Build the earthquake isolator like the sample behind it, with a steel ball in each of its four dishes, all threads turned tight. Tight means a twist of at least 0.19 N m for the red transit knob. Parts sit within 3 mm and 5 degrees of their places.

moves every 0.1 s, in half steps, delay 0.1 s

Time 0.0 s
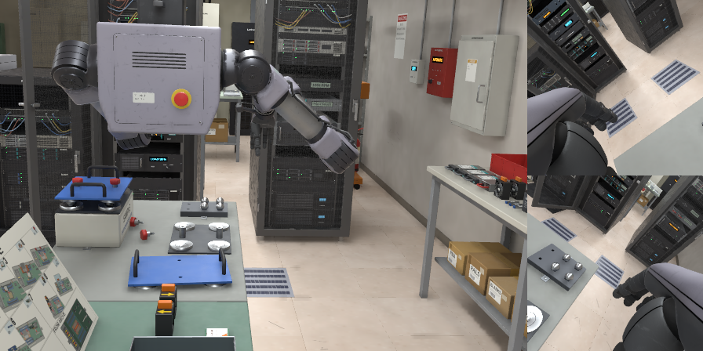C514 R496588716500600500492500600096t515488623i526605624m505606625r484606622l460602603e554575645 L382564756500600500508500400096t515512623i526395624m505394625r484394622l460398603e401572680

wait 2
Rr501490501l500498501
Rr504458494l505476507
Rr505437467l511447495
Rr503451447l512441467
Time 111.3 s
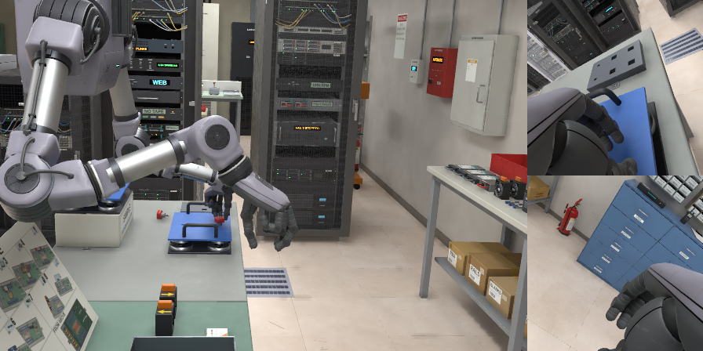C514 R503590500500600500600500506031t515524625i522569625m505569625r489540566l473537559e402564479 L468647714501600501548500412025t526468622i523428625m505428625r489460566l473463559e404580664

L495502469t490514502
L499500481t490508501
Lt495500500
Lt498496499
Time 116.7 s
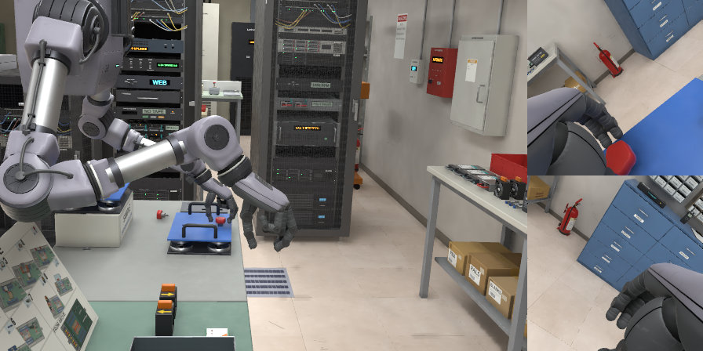C514 R502591500500600500600500506031t515524625i522569625m505569625r489540566l473537559e402564479 L467647708500600500400500500045t516483624i523422626m505423625r489460566l473462559e371565689

L501500498
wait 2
Lt499497500i500504500m500503500
Lt499493500i499508500m500507500
Lt500490500i499510500m500510500
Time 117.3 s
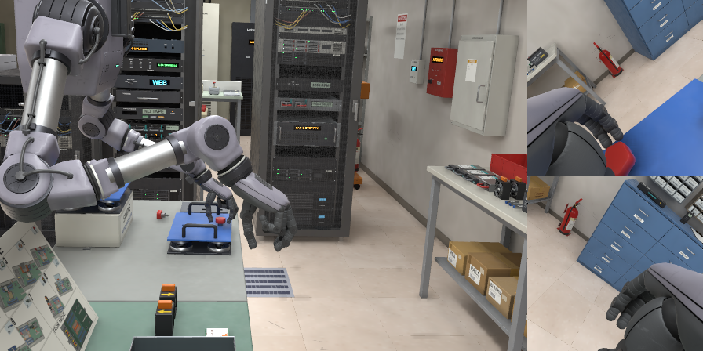C514 R502590500500600500600500506031t515524625i522569625m505569625r489540566l473537559e402564479 L467647707500600500400500500043t515482624i523425626m505424625r489460566l473462559e371566689

Lt500489500i499508500m500511500
L500500500t500496500i500502500m500501500
Lt501486496i499508497m500506497r500500499l500500499
Lt503471488i499516494m500513493r500500497l500500497
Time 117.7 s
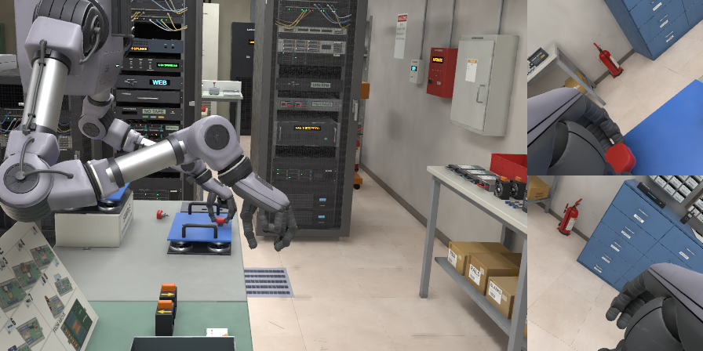C514 R503590500500600500600500506031t515524625i522569625m505569625r489540566l473537559e402564479 L467647707500600500400500500029t515475625i522431626m505431626r489460566l473462559e371566689

Lt505461482i498522492m500520491
L500498500500510500500t505463483r500500497l500500498
L501498498500526500500t505462483i498523492m500520491r500500497l500500498
L502498499500534500500l500500498
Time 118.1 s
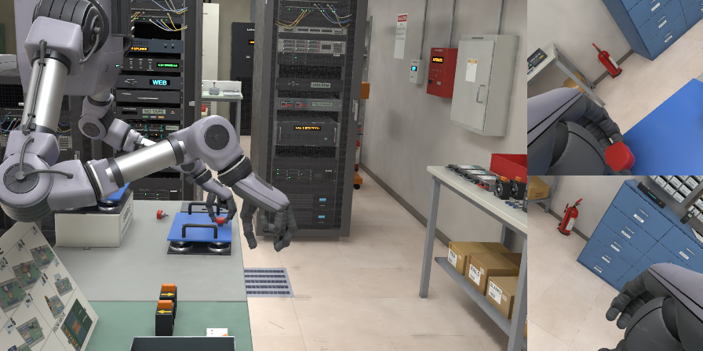C514 R502590500500600500600500506031t515524625i522569625m505569625r489540566l473537559e402564479 L467647707500600500400500503025t515473624i522432625m505432625r489460563l473462557e371565690

L501498498500534500500r500500497l500500498
L501498496500528500500
L500498494498520499500t499462483m500518492r500499497l500499498
L500498494498514499500
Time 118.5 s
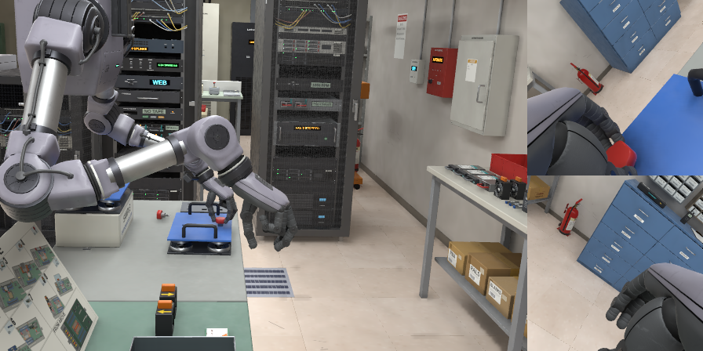C514 R503591500500600500600500506031t515524625i522569625m505569625r489540566l473537559e402564479 L467647708500600501403500525025t521473624i522432625m505434625r489460559l473462554e374563695

Lt496462483r500499498l500499498
hold
hold
Lt497480494i499512497m500509497
L500500494499500502500t501500500i500501500m500501500l500500501
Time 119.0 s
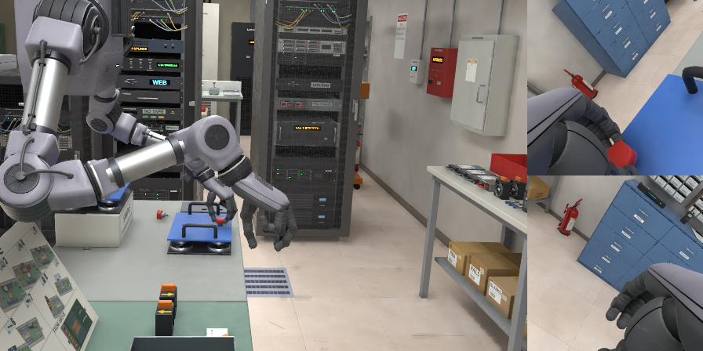C514 R502591500500600500600500506031t515524625i522569625m505569625r489540566l473537559e402564479 L467647708500600501404500529025t521473624i522432625m505434625r488458556l473461552e375562696

Lt500501500i500499500m500499500
L498498493498500499500
L497488497t500499500i500499500
L498474499500500500500t500500499i500498500m500500499
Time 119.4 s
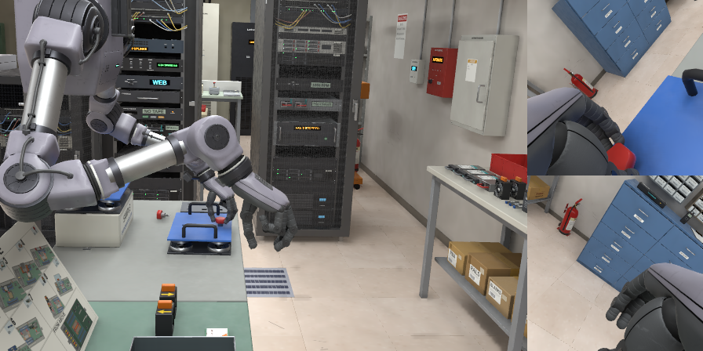C514 R502590500500600500600500506031t515524625i522569625m505569625r489540566l473537559e402564479 L467647707500600500404500529029t521476624i522431625m505432625r488458556l473461553e375562695

L500460500t500504499i500495500m500496499r500500501
L500454500t497508500i501492500m500491500r500501505l500501503
L500460500500502500500t495508501i501493500r500502506l500501504
L500474500500504500500t495505501i500497500r500501506l500501505
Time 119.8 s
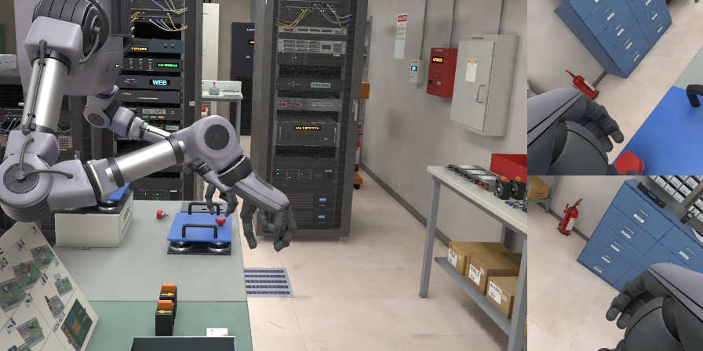C514 R502590500500600500600500506031t515524625i522569625m505569625r489540566l473537559e402564479 L467639707500600500404500528038t521479624i523426626m505427625r488459558l473461554e372557700

L501488498m500499500r500500505
L500496500t498500500l500500502
Ll500500501
Ll500500501
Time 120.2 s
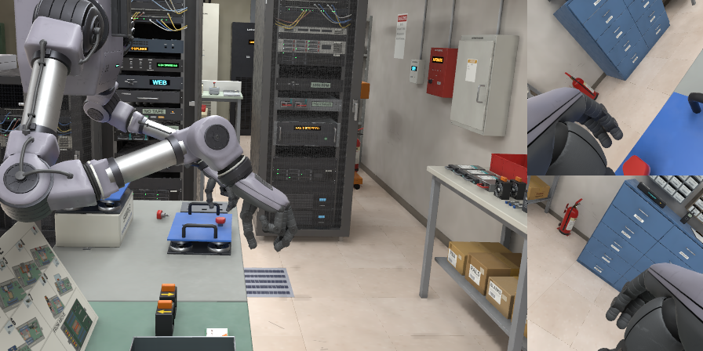C514 R502590500500600500600500506031t515524625i522569625m505569625r489540566l473537559e402564479 L467636707500600500405500530046t516484625i523423626m505423625r489460565l473462558e371554703

hold
B504502504
B513506511
B522510519
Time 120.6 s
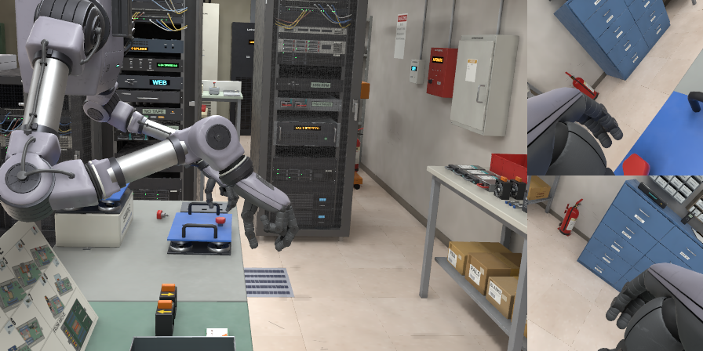C514 R504591501500600500600500507031t515524625i522569625m505569625r489540566l473537559e403564480 L467636708500600500404500529046t515484625i523423626m505423625r489460566l473462559e372554703

B531514526
B539519533
B546523540
B551525544
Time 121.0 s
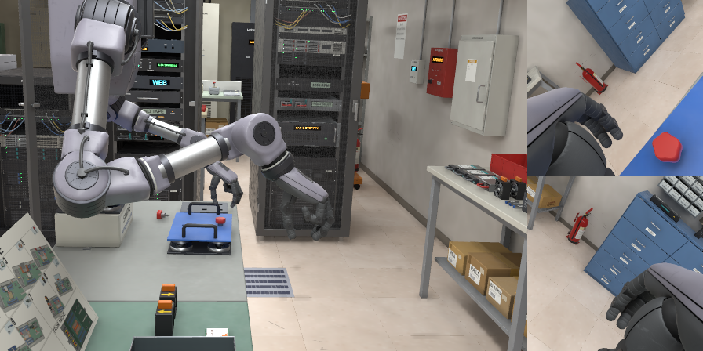C514 R525590519500600500599500516031t515524625i522569625m505569625r489540566l473537559e423564488 L470636722500600500402500521046t515484625i523423626m505423625r489460566l473462559e375554709

B556528548
B559529550
B560530552
B560530552
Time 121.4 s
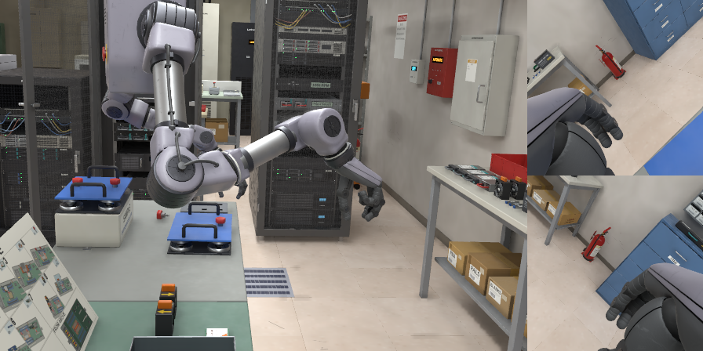C514 R557590555500600500595500530031t515524625i522569625m505569625r489540566l473537559e459564508 L473636748500600500400500507046t515484625i523423626m505423625r489460566l473462559e380554719

B560531553
B557529549
B553526546
B547523541
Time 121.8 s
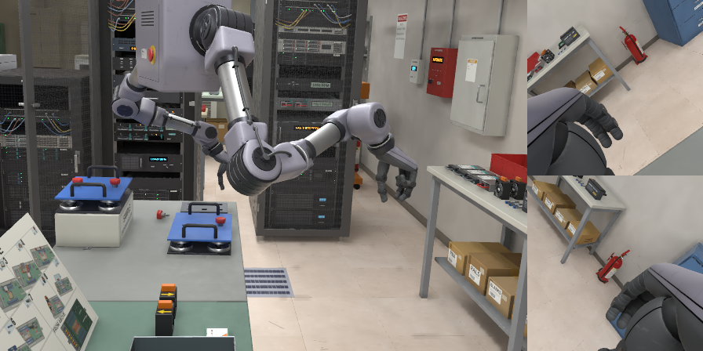C514 R584590596500600500590500544031t515524625i522569625m505569625r489540566l473537559e495564535 L472636774500600500400500491046t515484625i523423626m505423625r489460566l473462559e384554732

B541520536
B535517530
B528513523
B518508515
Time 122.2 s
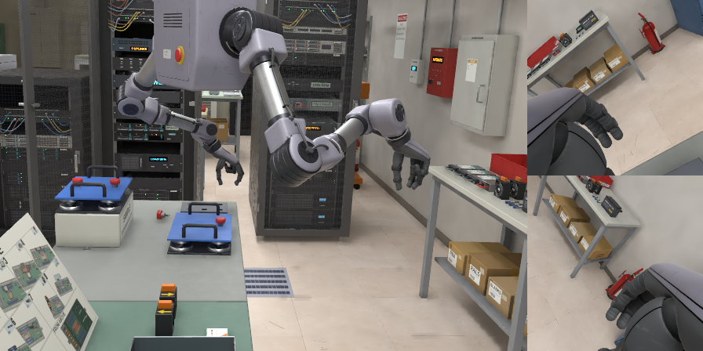C514 R599590626500600500585500553031t515524625i522569625m505569625r489540566l473537559e518564558 L468636791500600500402500481046t515484625i523423626m505423625r489460566l473462559e386554741

B508504507
hold
hold
hold
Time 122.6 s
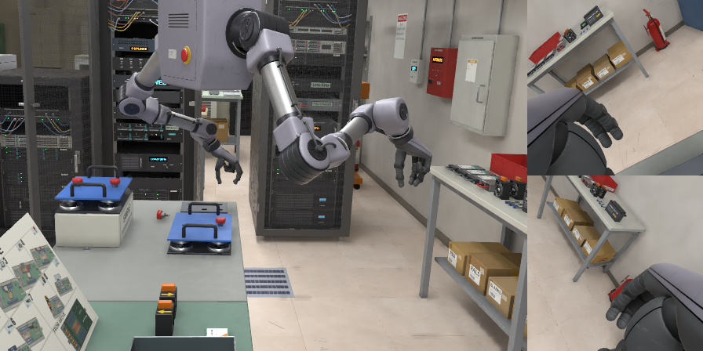C514 R601591632500600500584500555031t515524625i522569625m505569625r489540566l473537559e524564564 L467636794500600500402500479046t515484625i523423626m505423625r489460566l473462559e386554744

hold
L493504496493492502500
L487508488484484504500
L479512481474474505500
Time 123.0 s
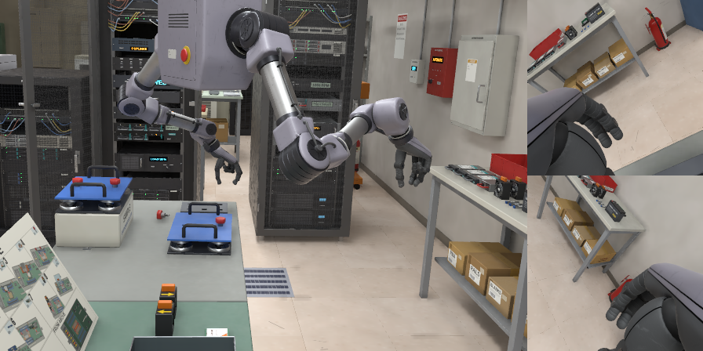C514 R601590632500600500584500555031t515524625i522569625m505569625r489540566l473537559e523564564 L467636793499600497403498475046t515484625i523423626m505423625r489460566l473462559e386554743

L471516477467466507500
L468518474462462507500
L468518474460460507500
L466518473460458509500
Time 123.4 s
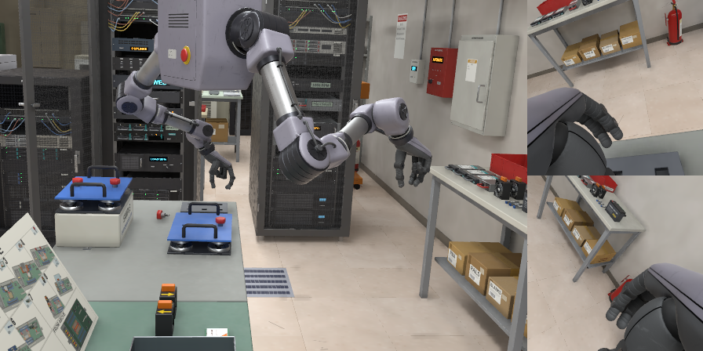C514 R601590632500600500584500555031t515524625i522569625m505569625r489540566l473537559e523564564 L461640787499596472413485454046t515484625i523423626m505423625r489460566l473462559e385553744

L464518473460458509500
L466518473462460509500
L468516476462460509500
L470514476461458511500
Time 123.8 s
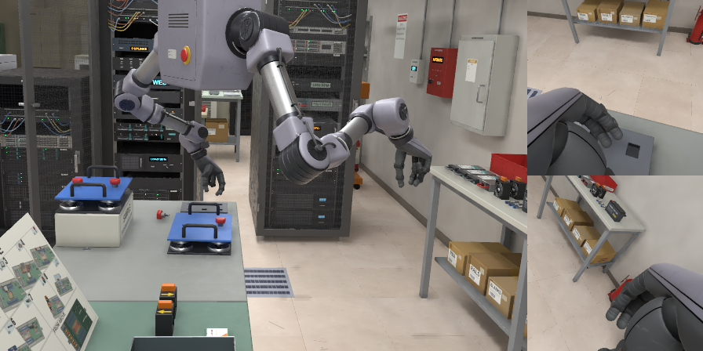C514 R601590632500600500584500555031t515524625i522569625m505569625r489540566l473537559e523564564 L454643780506584445432463437046t515484625i523423626m505423625r489460566l473462559e383551744

L470510476463458512500
L469510478464458514500
L468508480464458514500
L470506481464458514500
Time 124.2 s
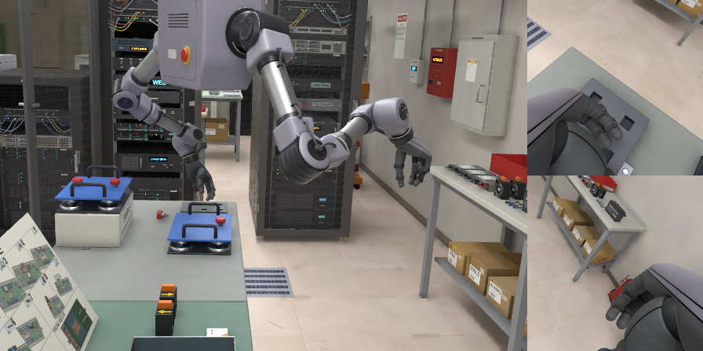C514 R601590632500600500584500555031t515524625i522569625m505569625r489540566l473537559e523564564 L447645775519567428458439432046t515484625i523423626m505423625r489460566l473462559e382549744

L470506481464456516500
L470506481466456517500
L472506483468458517500
L471504485468458517500
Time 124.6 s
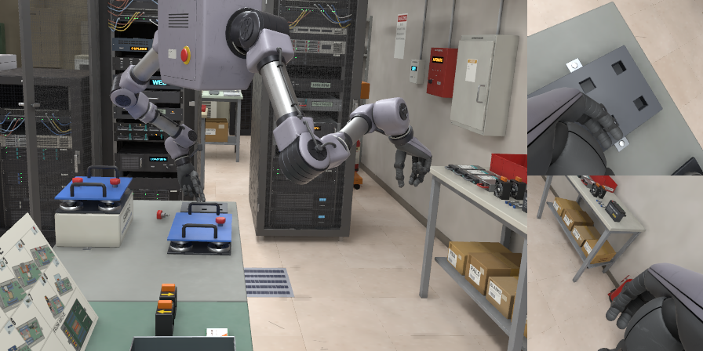C514 R601590632500600500584500555031t515524625i522569625m505569625r489540566l473537559e523564564 L442646770538550422488419442046t515484625i523423626m505423625r489460566l473462559e380547745

L473502486468458517500
L471502485467458519500
L470502487466458521500
L472502488466458521500
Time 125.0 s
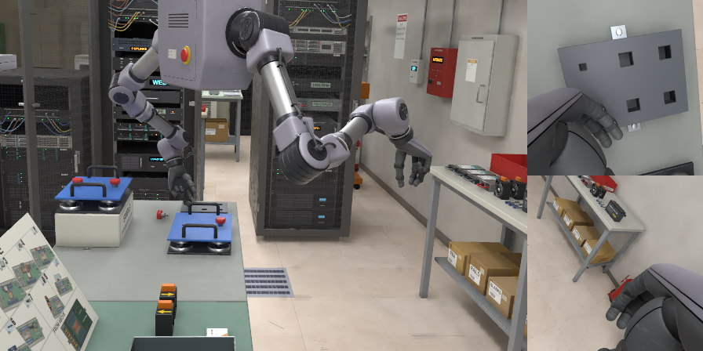C514 R601590632500600500584500555031t515524625i522569625m505569625r489540566l473537559e523564564 L436646767556538427515408464046t515484625i523423626m505423625r489460566l473462559e379545745

L472502488466458521500
L470500487468458522500
L472500489468458522500
L472500489468460524500
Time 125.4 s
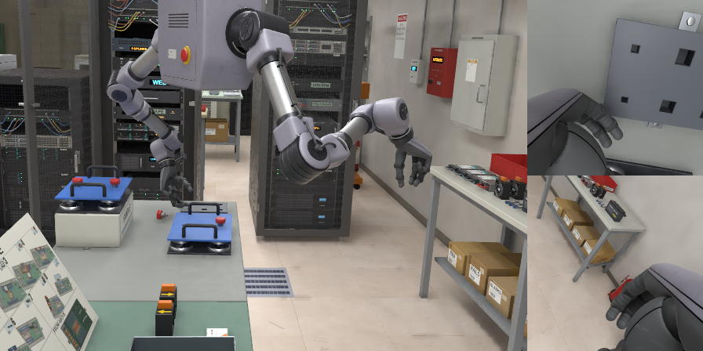C514 R601590632500600500584500555031t515524625i522569625m505569625r489540566l473537559e523564564 L431646765573532439537407496046t515484625i523423626m505423625r489460566l473462559e378543746

L472498489468460524500
L470498489468458524500
L472498489468460524500
L472496488465460525500
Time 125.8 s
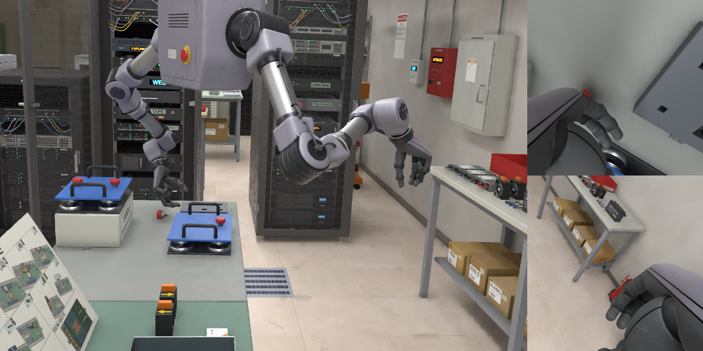C514 R601590632500600500584500555031t515524625i522569625m505569625r489540566l473537559e523564564 L425645764584533456549418531046t515484625i523423626m505423625r489460566l473462559e376541746

L472496489467460526500
L470496489467460526500
L472494489467462526500
L472492489467462528500
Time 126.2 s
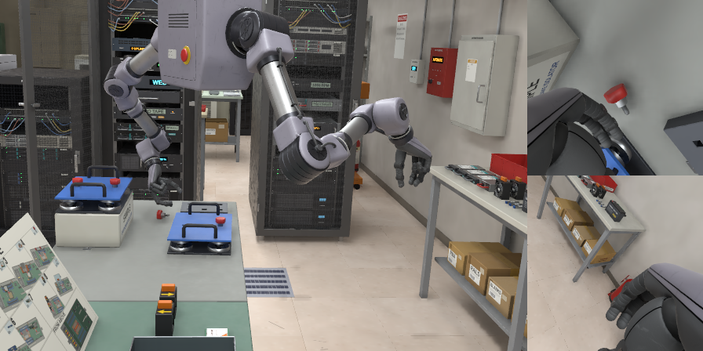C514 R601590632500600500584500555031t515524625i522569625m505569625r489540566l473537559e523564564 L419645762587541473548440564046t515484625i523423626m505423625r489460566l473462559e375540747

L472492489467464526500
L472492489465462527500
L474490488465462527500
L474490490467462528500
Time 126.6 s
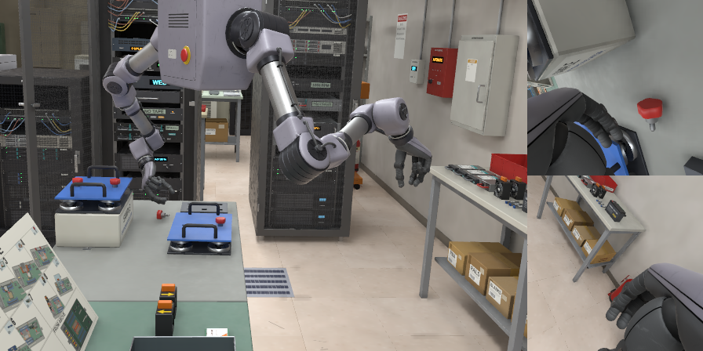C514 R601590632500600500584500555031t515524625i522569625m505569625r489540566l473537559e523564564 L413644760583553486535468588046t515484625i523423626m505423625r489460566l473462559e374538747

L472492489467464528500
L476504491468468522500
L481518492473472519500
L491530495486484512500
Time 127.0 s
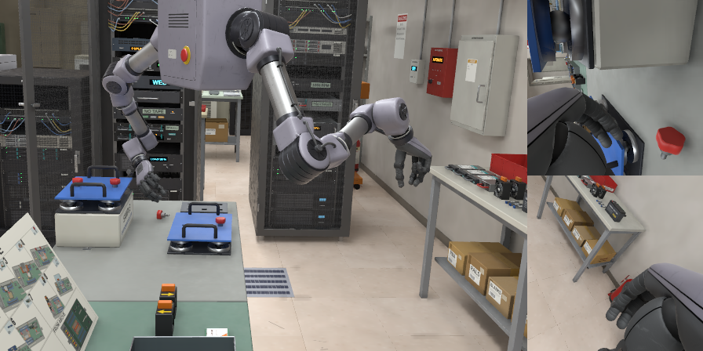C514 R601591632500600500584500555031t515524625i522569625m505569625r489540566l473537559e523564564 L407644758575566493514495599046t515484625i523423626m505423625r489460566l473462559e374537747

L496532499
L500522500500500500500
L500508500500500500500
hold
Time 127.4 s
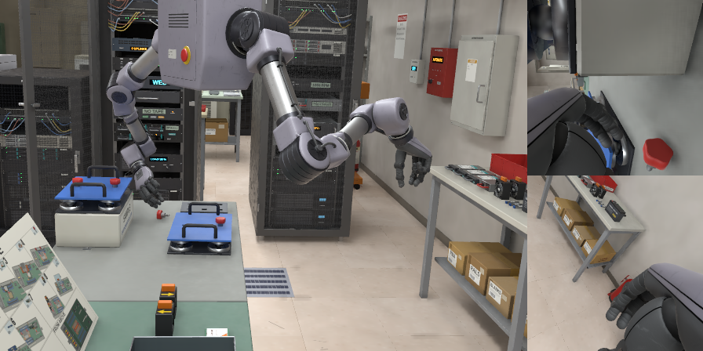C514 R601590632500600500584500555031t515524625i522569625m505569625r489540566l473537559e523564564 L406649758573568493510500600046t515484625i523423626m505423625r489460566l473462559e378545744

hold
L501516502
L501534502500502500500
L502546501
L500548500500502500500
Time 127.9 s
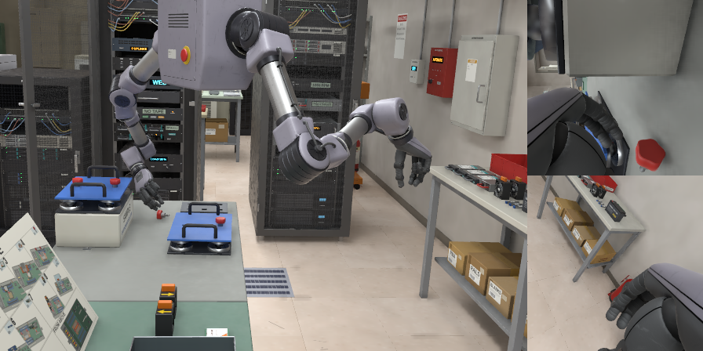C514 R601591632500600500584500555031t515524625i522569625m505569625r489540566l473537559e523564564 L406652758573568493510500599046t515484625i523423626m505423625r489460566l473462559e381549743

L499538502
L500526500
L500514500
hold
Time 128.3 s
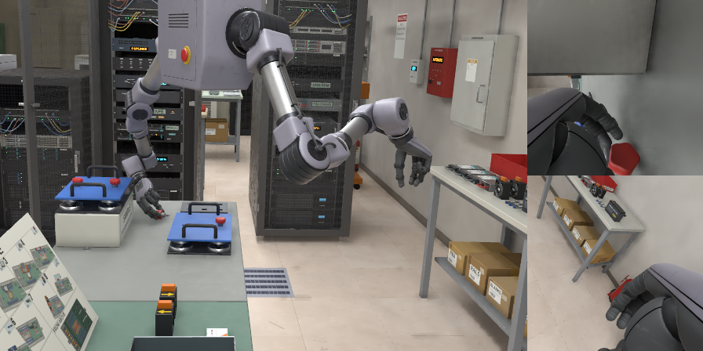C514 R601590632500600500584500555031t515524625i522569625m505569625r489540566l473537559e523564564 L406660758573568492511500599046t515484625i523423626m505423625r489460566l473462559e393559744

hold
hold
Lt500496500i500504500m500503500
Lt500493500i499507500m500507500
Lt500490500i499510500m500509500
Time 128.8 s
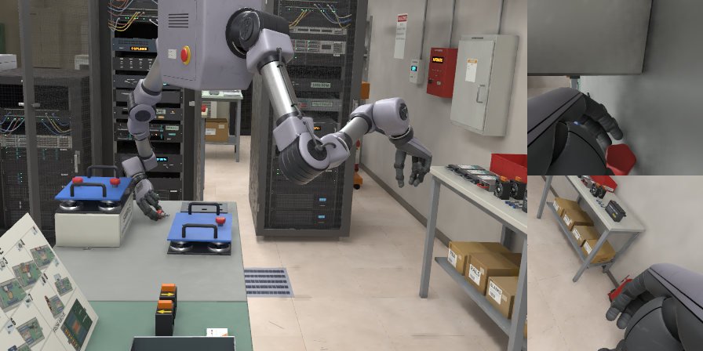C514 R601590632500600500584500555031t515524625i522569625m505569625r489540566l473537559e523564564 L406661758573568492511500599044t515483625i523424626m505423625r489460566l473462559e394560744

Lt500489500i499510500m500510500
Lt500499500i499506500m500505500
Lt501492498i500504499m500503499
Lt503475492i499511496m500509496r500500498l500500498
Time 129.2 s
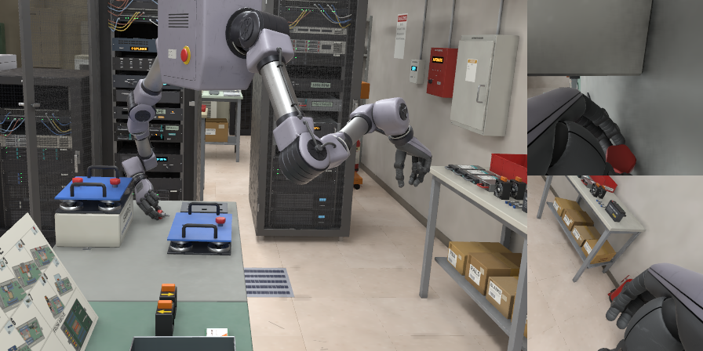C514 R601590632500600500584500555031t515524625i522569625m505569625r489540566l473537559e523564564 L406661758573568492511500599030t515477625i522432626m505432626r489460566l473462559e394560744

Lt504460484i499517494m500515493r500500497
L500490500t505459482i498520493m500518492r500500497l500500497
L500470500t505459482i498523492m500520491r500500497
L498452501504506501500t505460482r500500497l500500498
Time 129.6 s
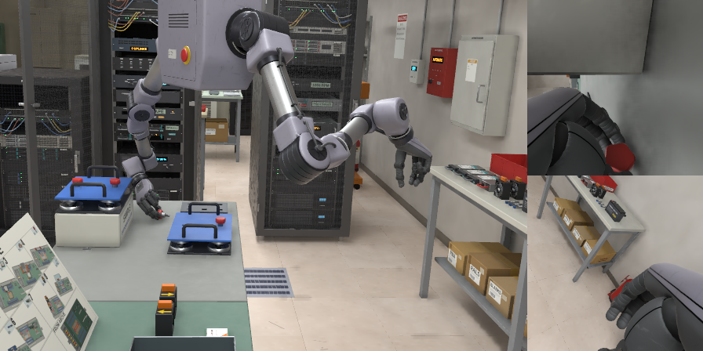C514 R601590632500600500584500555031t515524625i522569625m505569625r489540566l473537559e523564564 L406661758573568492511500599027t515474624i522432625m505432625r489460563l473462557e392559744

L503442503510514503500r500500497l500500498
L513454500517526507500r500499497l500500498
L519482499524536509500
L524506503530542511500r500499498l500499498
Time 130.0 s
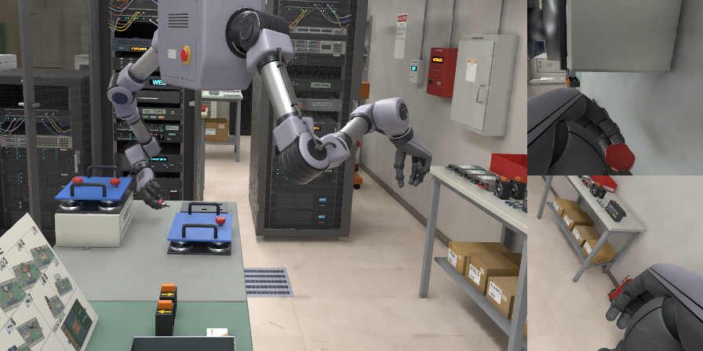C514 R601591632500600500584500555031t515524625i522569625m505569625r489540566l473537559e523564564 L407651758569572490522493597026t514474624i522433625m505432625r488459559l473462554e377544744

L524512509532544512500
L527508514533544510500r500499498l500499498
L530506519534544510500
L534504525537544509500
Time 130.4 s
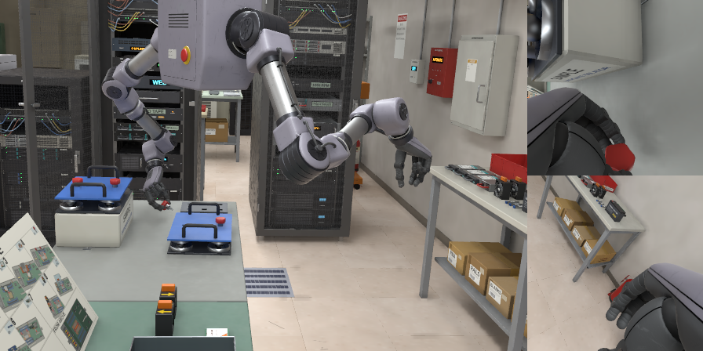C514 R601590632500600500584500555031t515524625i522569625m505569625r489540566l473537559e523564564 L412652760559580486553475581026t514474624i522433625m505432625r488458557l473461552e374541743

L539502529537544509500t506460482r500499500l500499499
L545498532537542509500
L548494535539540510500
L549490538541540508500
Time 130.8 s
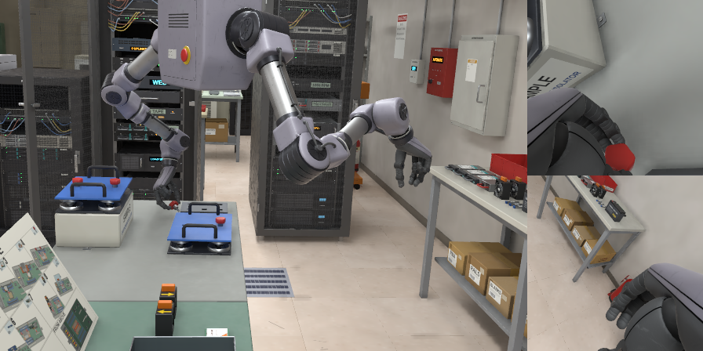C514 R601590632500600500584500555031t515524625i522569625m505569625r489540566l473537559e523564564 L419653766549586491577462551026t515474624i522433625m505432625r488457556l472460551e375546737

L553486539539540508500
L556480542541540508500
L559476541541538508500
L561470539543538509500
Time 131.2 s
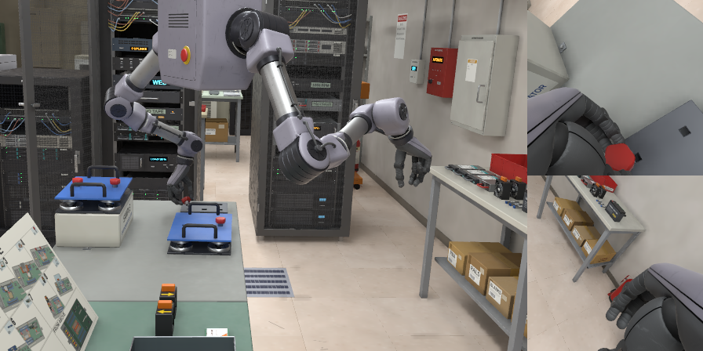C514 R601590632500600500584500555031t515524625i522569625m505569625r489540566l473537559e523564564 L431650775543590503589457514026t515474624i522433625m505432625r488457556l472460551e380557727

L563466540543538509500
L566460538545536509500
L564454536545534509500
L567448535545534509500
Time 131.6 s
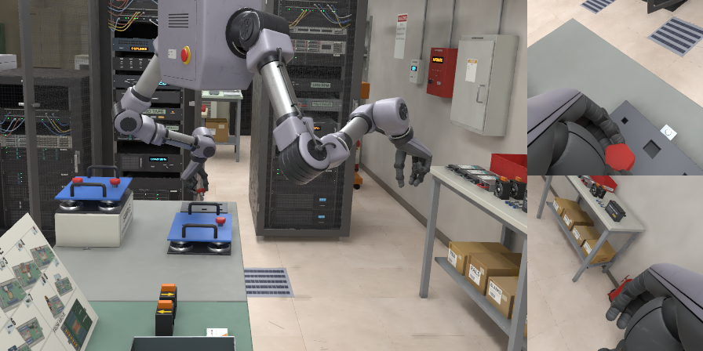C514 R601590632500600500584500555031t515524625i522569625m505569625r489540566l473537559e523564564 L444642784541589520590464475026t515474624i522433625m505432625r488457556l472460551e389567716

L567444533545534511500
L564442530545532511500
L559444526543530509500
L548452521536526506500
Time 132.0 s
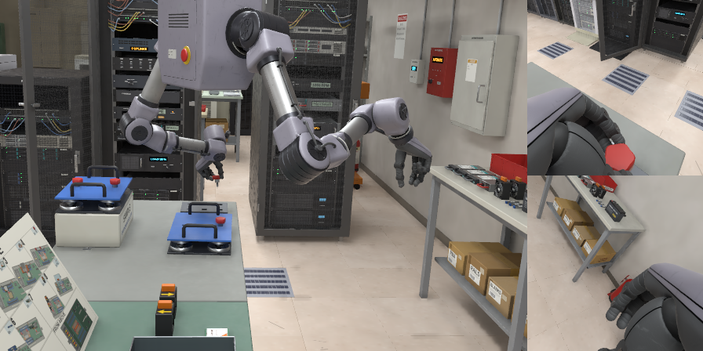C514 R601590632500600500584500555031t515524625i522569625m505569625r489540566l473537559e523564564 L458629792542583538582484445026t515474624i522433625m505432625r488457556l472460551e398573707

L535466515525518506500
L521480508516510503500
L509492505
hold
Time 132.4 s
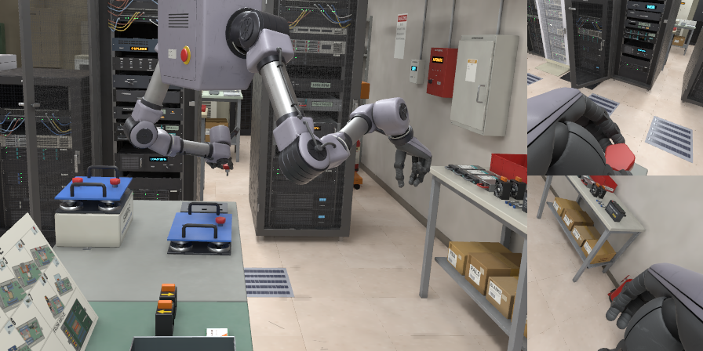C514 R601590632500600500584500555031t515524625i522569625m505569625r489540566l473537559e523564564 L467621796544576547573500432026t515474624i522433625m505432625r488457556l472460551e402575705

hold
hold
B498498501
B494492504
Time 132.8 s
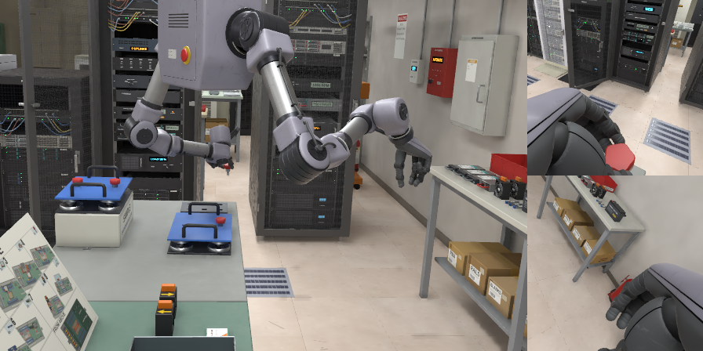C514 R601590632500600500584500555031t515524625i522569625m505569625r489540566l473537559e523564564 L467621796545576548573500432026t515474624i522433625m505432625r488457556l472460551e402575705

B488484508
B482474513
L499502496 B476466518
B471460521
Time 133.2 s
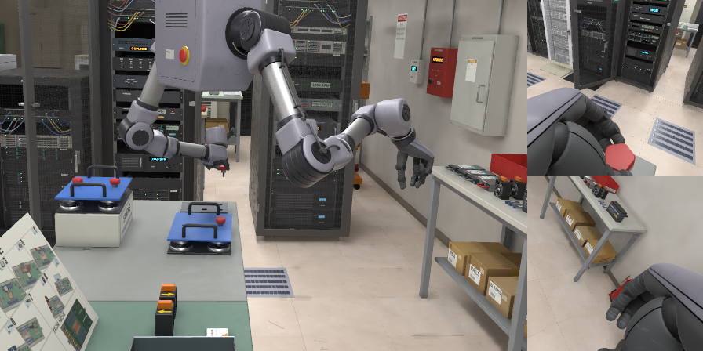C514 R601591626500600500582500557031t515524625i522569625m505569625r489540566l473537559e525564558 L462621786543576549575500434026t515474624i522433625m505432625r488457556l472460551e400575696

B467454524
B465450525
B463447527
B462446528
